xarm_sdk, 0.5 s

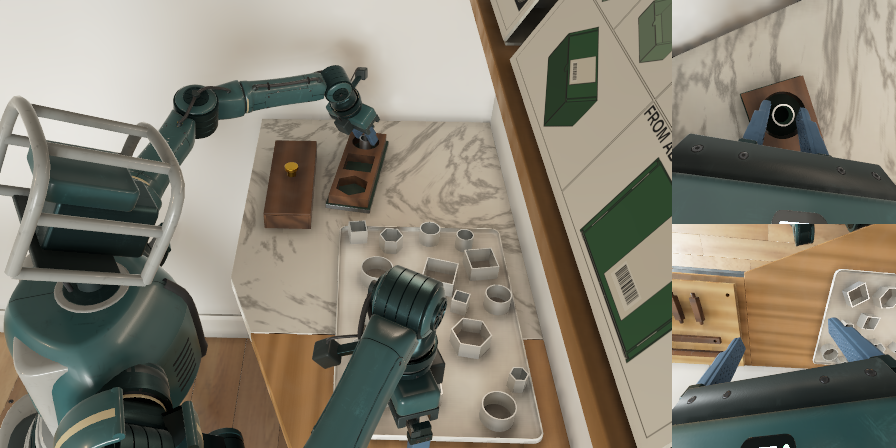R 370 -300 247, 0 0 -100, 0 100 0, 110. L 614 580 51, 43 26 -86, 54 -84 1, 35. Base. Camera 162 -763 986, 21 73 -65, 96 -27 0
right.set_servo_cartesian([370.1, -300.4, 246.9, 180.0, 0.0, 180.0])
right.set_gripper_position(850)
left.set_servo_cartesian([613.6, 579.5, 50.5, 179.1, -30.2, 33.0])
left.set_gripper_position(273)
base.move(0.0, 0.0, 0.0)

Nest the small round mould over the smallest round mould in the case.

left.set_servo_cartesian([619.1, 561.6, 79.9, 179.2, -30.1, 31.8])
left.set_gripper_position(342)
